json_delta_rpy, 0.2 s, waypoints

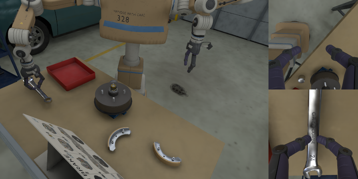R 378 -523 61, -1 0 -100, 77 -63 0, 9, tips 0 -12 144, 0 14 145. L 307 311 258, 0 0 -100, 100 9 0, 50, tips 0 34 145, 0 -33 146. Base. Camera 1106 31 744, -76 1 -65, -6 99 8

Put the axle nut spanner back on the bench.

{"right": {"position": {"x": 0.2, "y": 0.0, "z": -17.9}, "rotation": {"roll": 0.0, "pitch": -0.1, "yaw": 0.1}, "grip": 0.00, "thumb": {"thumb_x": 0.0, "thumb_y": 26.5, "thumb_z": -15.8}, "index": {"index_x": 0.0, "index_y": -39.6, "index_z": -27.3}}, "left": {"position": {"x": 0.0, "y": -0.1, "z": -0.1}, "thumb": {"thumb_x": 0.0, "thumb_y": 0.6, "thumb_z": 0.0}, "index": {"index_x": 0.0, "index_y": 0.3, "index_z": -0.2}}, "base": {"forward": 0.3, "left": 0.0, "turn_left": 0.0}}
